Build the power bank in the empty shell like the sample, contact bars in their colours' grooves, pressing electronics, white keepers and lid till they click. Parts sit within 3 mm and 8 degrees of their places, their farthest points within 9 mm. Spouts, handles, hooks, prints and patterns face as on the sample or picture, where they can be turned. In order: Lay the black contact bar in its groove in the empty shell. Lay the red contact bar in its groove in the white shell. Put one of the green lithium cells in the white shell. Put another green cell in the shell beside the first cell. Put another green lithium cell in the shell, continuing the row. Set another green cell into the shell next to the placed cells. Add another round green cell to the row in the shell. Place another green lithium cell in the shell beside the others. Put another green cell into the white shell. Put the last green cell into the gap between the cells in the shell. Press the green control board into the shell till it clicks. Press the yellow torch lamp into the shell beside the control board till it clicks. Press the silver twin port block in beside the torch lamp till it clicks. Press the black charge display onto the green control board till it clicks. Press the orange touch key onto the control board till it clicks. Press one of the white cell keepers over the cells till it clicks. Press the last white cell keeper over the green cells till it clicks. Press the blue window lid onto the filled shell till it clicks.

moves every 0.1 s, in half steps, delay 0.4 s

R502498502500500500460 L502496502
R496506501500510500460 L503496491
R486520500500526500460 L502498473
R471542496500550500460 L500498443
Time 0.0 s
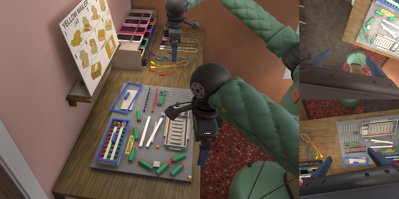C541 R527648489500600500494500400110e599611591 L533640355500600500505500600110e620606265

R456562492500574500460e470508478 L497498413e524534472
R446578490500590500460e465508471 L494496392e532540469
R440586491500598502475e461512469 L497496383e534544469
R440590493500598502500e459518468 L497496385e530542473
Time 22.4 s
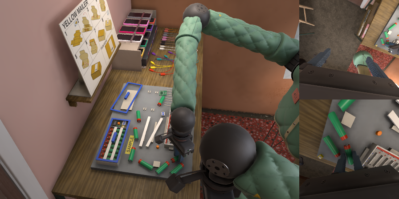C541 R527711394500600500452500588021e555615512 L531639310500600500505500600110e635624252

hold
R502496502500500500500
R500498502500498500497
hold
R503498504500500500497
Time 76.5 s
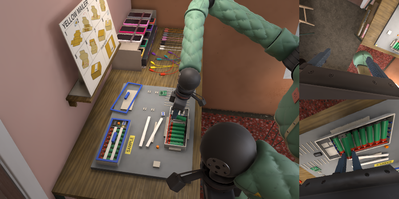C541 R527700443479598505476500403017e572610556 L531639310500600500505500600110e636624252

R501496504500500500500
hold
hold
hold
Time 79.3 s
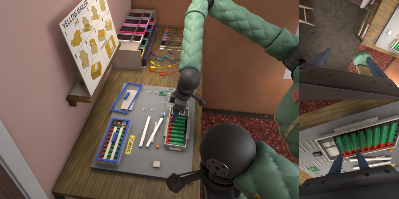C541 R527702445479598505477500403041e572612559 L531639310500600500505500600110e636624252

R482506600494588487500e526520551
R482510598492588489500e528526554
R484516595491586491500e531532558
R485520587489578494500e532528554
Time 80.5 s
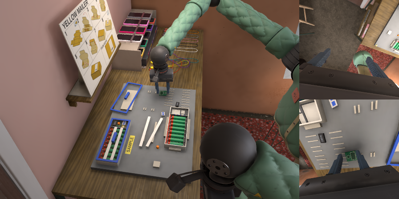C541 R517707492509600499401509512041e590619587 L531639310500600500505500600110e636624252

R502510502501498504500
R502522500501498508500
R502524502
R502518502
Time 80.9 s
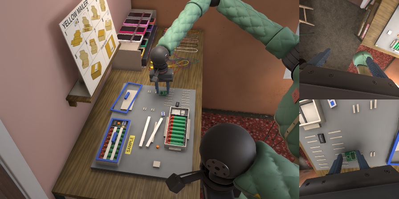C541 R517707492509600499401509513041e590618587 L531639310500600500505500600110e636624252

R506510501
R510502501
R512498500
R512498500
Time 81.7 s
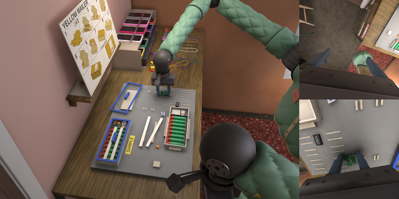C541 R518713492506600500401506512041e590620588 L531639310500600500505500600110e636624252

R502498512500492500500
R503498520500484500500e501504504
R504498524498482500500
R503498522500482500500
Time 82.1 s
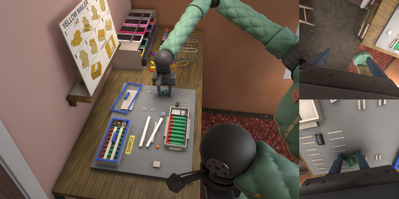C541 R519713491506600500401506512041e590620588 L531639310500600500505500600110e636624252

R502498516500488500500
hold
hold
hold
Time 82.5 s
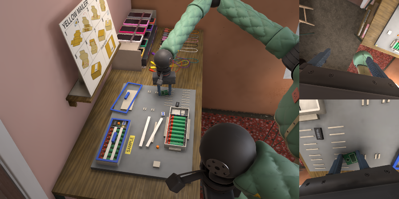C541 R520713494506600500400506503041e592621590 L531639310500600500505500600110e636624252

R502498502500500500496
hold
hold
R502496502500500500496
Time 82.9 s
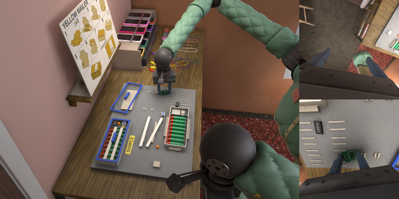C541 R520713496506600500400506498041e593621591 L531639310500600500505500600110e636624252

hold
hold
R502488502
R502472500500500500506
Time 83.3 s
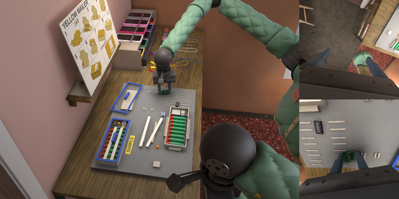C541 R520713496506600500400506498037e593621591 L531639310500600500505500600110e636624252

R508462483500502502500
R518464455500508502500e481476470
R527470421501512504500e467470452
R536474391499516504500e454468434
R540480377499518504500e446470423
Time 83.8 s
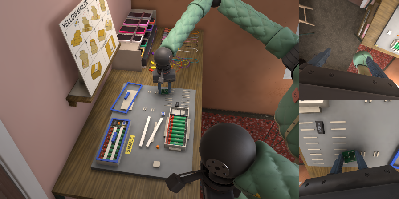C541 R520710496506600500400506498036e593621591 L531639310500600500505500600110e636624252

R542490376499520504500e443474413
R535498398499518504500e450482424
R528502427499512504500e461490439
R516506459498506502500
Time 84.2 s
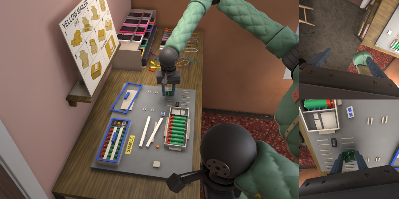C541 R524704481503600500400503506036e589614583 L531639310500600500505500600110e636624252

R506508487
R502506500
hold
R502498502
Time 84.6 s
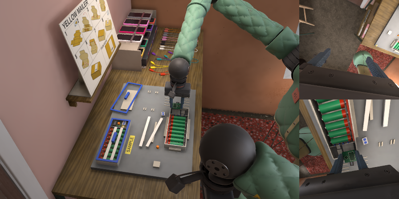C541 R532703459500600500402500518036e580608569 L531639310500600500506500600110e635624252

hold
hold
hold
hold
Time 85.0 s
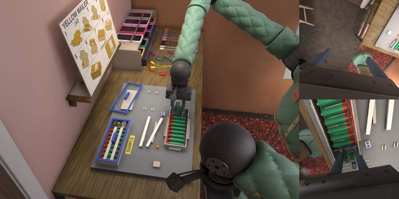C541 R532705457500600499402500519036e579608567 L531639310500600500506500600110e636624252

R502504500
R502510498
R502516500
R500516502
R500512502
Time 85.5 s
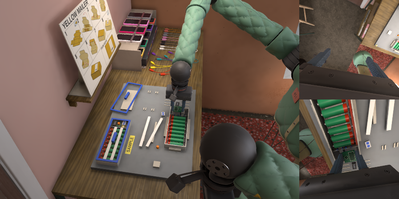C541 R532705456500600500402500519036e579608567 L531639310500600500505500600110e636624252

R502506502
hold
R502498502
hold
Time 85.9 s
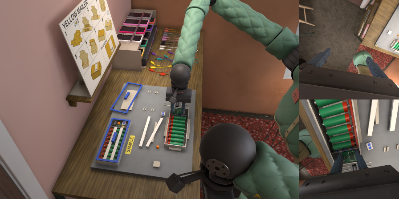C541 R532708456500600500402500519036e578610567 L531639310500600500505500600110e636624252

hold
R502498502500502500510
R502498502500502500504
R502496502
R502492502
R500488502
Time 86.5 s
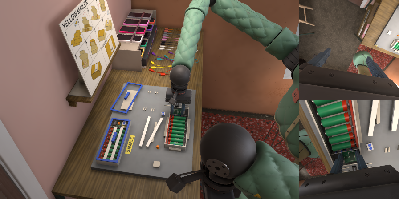C541 R532709456500600500402500519036e577611567 L531639310500600500505500600110e636624252

R502490502
R502494502
hold
hold
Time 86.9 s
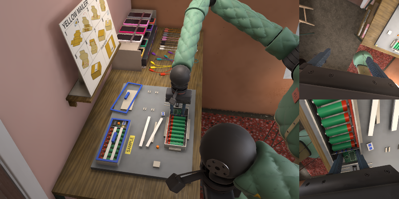C541 R532709456500600500402500519040e577610566 L531639310500600500505500600110e636624252

hold
hold
R502496502500500500496
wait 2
R502498502500500502496
hold
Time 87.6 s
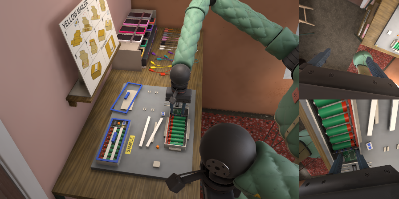C541 R532708456500600500402500519040e578610567 L531639310500600500505500600110e636624252

R502498502500500500496
hold
R502498502500500500496
hold
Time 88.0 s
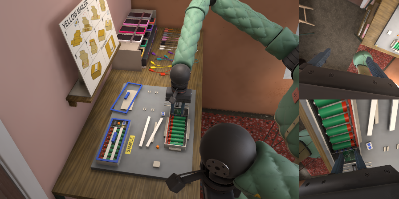C541 R532708456500600500402500519032e578610567 L531639310500600500505500600110e636624252

R502496502500500500496
hold
R502498502500500500496
hold
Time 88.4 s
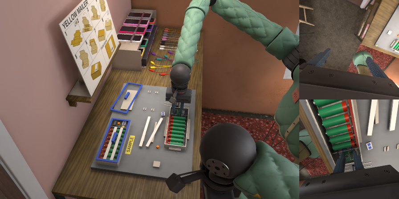C541 R532708456500600500402500519024e578610566 L531639310500600500505500600110e636624252

hold
R501500504
R503504510
R504506512500498500500
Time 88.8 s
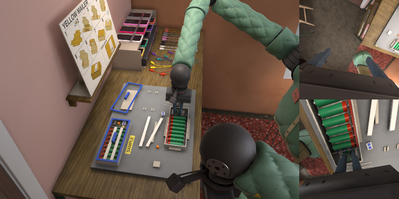C541 R532708456500600500402500519016e578610566 L531639310500600500505500600110e636624252

R499502510
R495502507
R492502503
R492502501e490504487
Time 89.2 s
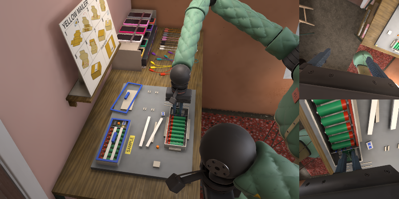C541 R532709457500600500402500519016e578610567 L531639310500600500505500600110e636624252

R494502503e493502491
R498504502
R500510502
R502516502
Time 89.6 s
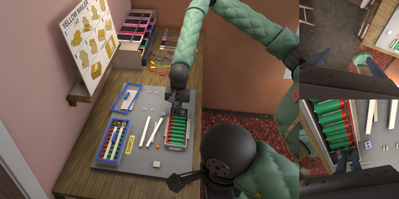C541 R531709458500600500402500519016e578611568 L531639310500600500505500600110e636624252

R502524502
R502532502
R502538502
R502540502
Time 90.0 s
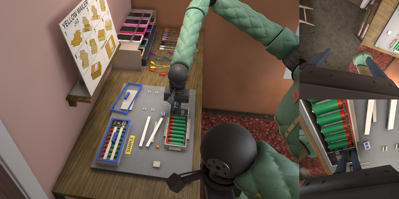C541 R530709458500600500402500519016e578611567 L531639310500600500505500600110e636624252

hold
R502532502
R502514502
R502498502
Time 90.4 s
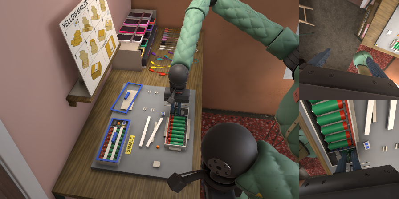C541 R530710458500600500402500519016e577611567 L531639310500600500506500600110e635624252

R502480502e502492498
R504474501498500502500e503488495
R506478501
hold
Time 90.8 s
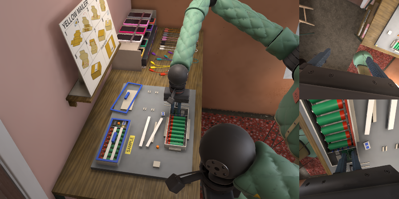C541 R530709458501600500402501519016e577611567 L530640310500600500505500600110e635624252

hold
hold
hold
hold
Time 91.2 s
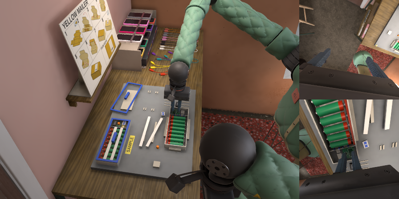C541 R530706458500600500402500519016e579609568 L531639310500600500505500600110e636624252

R502498502
hold
hold
hold
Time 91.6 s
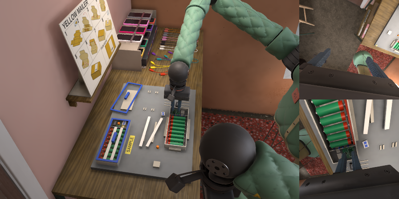C541 R530706458500600500402500519016e579609568 L531639310500600500505500600110e636624252

R502482500500500500503
R503466493500498500500
R503466465500488500500
R506476434500476500500
R507482398500464500500e449498413
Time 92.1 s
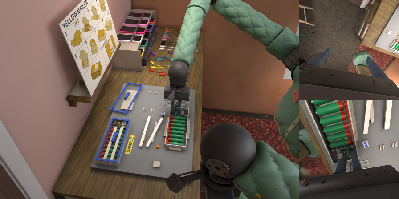C541 R530706458500600500402500519016e579609568 L531639310500600500505500600110e636624252

R508486376500458500500e440500392
R510490365500454500500e438508382
R510494365500452500500e442516379
R511498367498452500500e446526381
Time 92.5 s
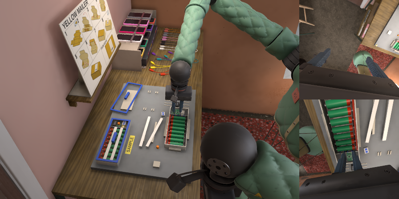C541 R531700448500600500400500507019e576607562 L531639310500600500505500600110e636624252

R510502365498452500500e449530376
R509510367498454502500e455534373
R509514369498454502500e461540372
R509516373498456500500e467544375
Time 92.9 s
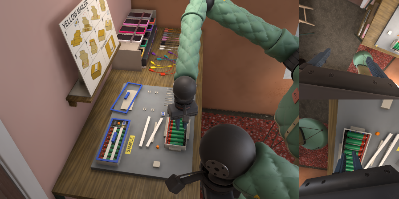C541 R532699419501600501404501473019e565607540 L531639310500600500505500600110e635624252

R509520381500458500500e474546381
R507520414498470500500e481542410
R507518450498482500500
R501510482
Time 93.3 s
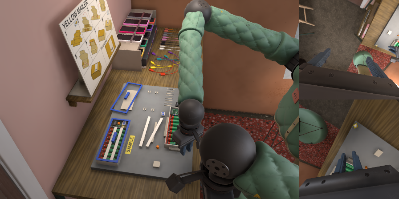C541 R534701390500600500419500442019e557612514 L531639310500600500505500600110e635624252

R502504498
hold
hold
hold
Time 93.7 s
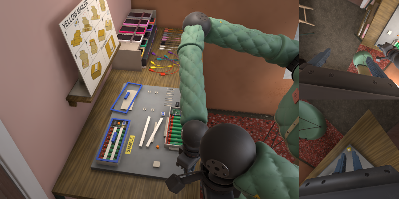C541 R535706374501600500432501427019e553618496 L531639310500600500506500600110e635623252

R502516502500504502500
R502532502500508502500
R502530502500506500500
R502514502
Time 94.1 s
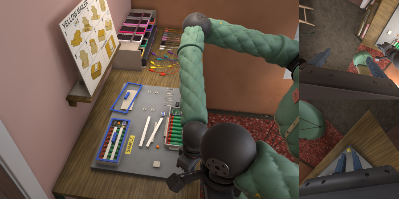C541 R535706374500600500432500427019e553619495 L531639310500600500505500600110e635623252

hold
hold
hold
hold
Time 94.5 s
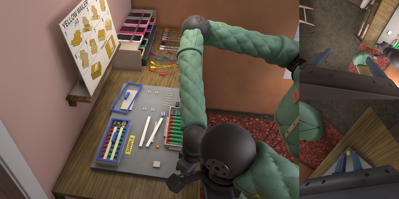C541 R535712374500600500429500430019e552621495 L531639310500600500505500600110e635623252

hold
R502496502
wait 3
R502496502500500500494
hold
hold
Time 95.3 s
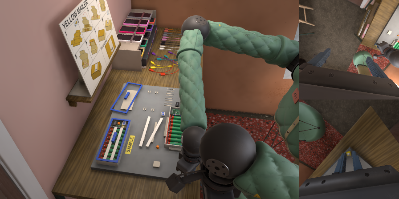C541 R535712374500600500429500430019e552621495 L531639310500600500505500600110e635624252

R502498502500500500494
hold
R502498502500500500497
hold
R502498502498500500497
R502488502498500500497
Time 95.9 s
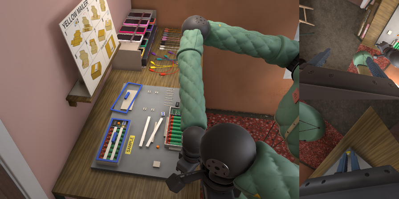C541 R535712374500600500429500430011e552621495 L531639310500600500505500600110e635623252

R503472504500502500497
R503462520500506500497
R503466546500514500497
R504470580500526500497e511476561
R506472608500536500497e519466584
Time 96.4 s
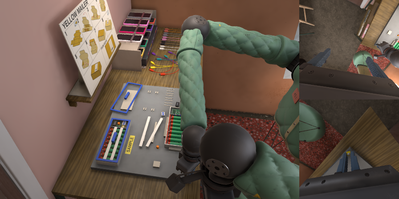C541 R535711374500600500429500430010e552621495 L531639310500600500505500600110e635624252

R507472626500544500497e524470604
R507478630500544500497e526478605
R507484630500544500497e530482607
R507488628502544500497e534486604
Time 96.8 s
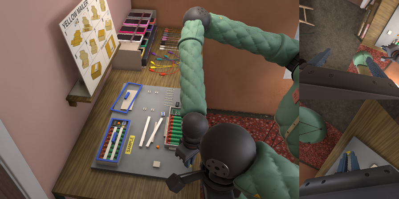C541 R535705386500600500420500440010e554616504 L531639310500600500506500600110e635624252

R507494628502546500497e537492602
R505496631500546500497e544494603
R507500630500544498497e546498602
R507506626502542498500e544506595
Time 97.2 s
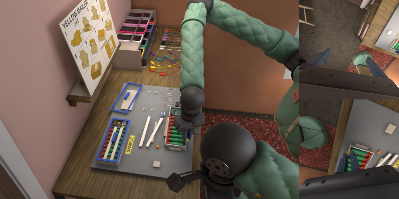C541 R537701413499600499405499469010e561608529 L531639310500600500505500600110e635624252

R506510606502536500500e537510575
R505508574500524500497e528508550
R504506540500514500500
R502506516
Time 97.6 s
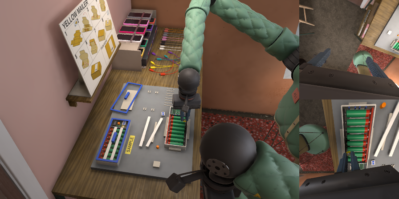C541 R538701440500600499400500502010e572605553 L531639310500600500505500600110e636624252

R501508504
hold
hold
hold
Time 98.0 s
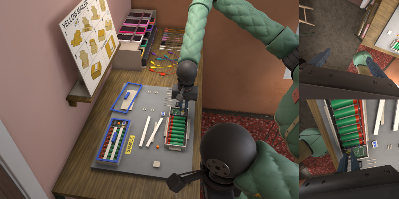C541 R538703454500600499402500518010e580606566 L531639310500600500505500600110e636624252

hold
hold
R502498502
R502504502
